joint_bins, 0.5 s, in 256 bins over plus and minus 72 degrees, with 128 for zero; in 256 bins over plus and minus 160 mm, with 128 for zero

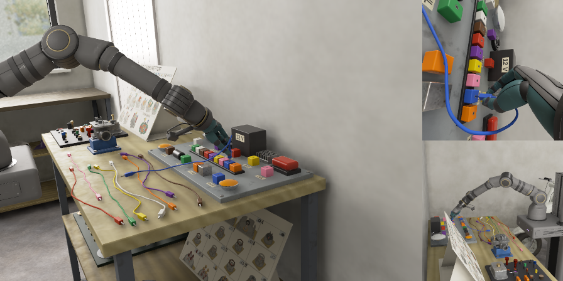R joints 8 56 -29 74 93 42 -142, 650 -205 66, 41 -36 -84, 70 71 4, 0, tips 12 30 104, 14 49 105, 6 38 54. Torso joints 578. Base. Camera 136 -1092 378, 45 86 -26, 88 -48 -6

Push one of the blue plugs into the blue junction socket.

130 130 129 128 130 128 124 1 130 143 120 131 115 120 128 128 127 128 128 128 128
